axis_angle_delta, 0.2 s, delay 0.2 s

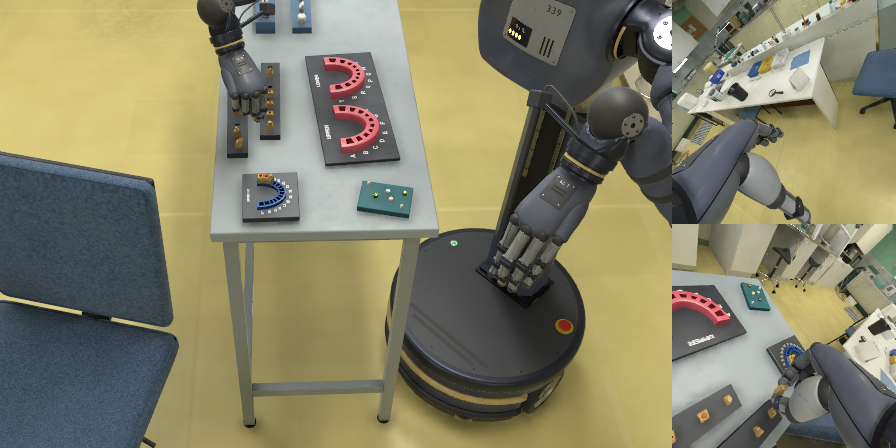R 467 -384 103, -1 0 -100, 19 98 -1, 3, tips 16 34 124, 16 59 125, 7 44 68, -10 41 60, -21 40 55. L 534 298 334, 0 0 -100, -100 0 0, 96, tips 15 12 123, 21 -106 124, 4 -106 125, -13 -107 122, -28 -104 102. Base. Camera 1223 611 1178, -47 -46 -75, -73 69 3

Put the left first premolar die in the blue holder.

right position: 3.2 7.7 -0.2; rotation: -0.01 -0.02 -1.00 26.5; gripper: 0.0; thumb: 0.0 0.2 0.0; index: 0.1 -0.4 -0.1; middle: 0.0 0.0 0.0; ring: 0.0 0.0 0.0; little: 0.0 0.0 0.0
left position: 0.0 0.0 0.0
base: 0.0 0.0 0.0
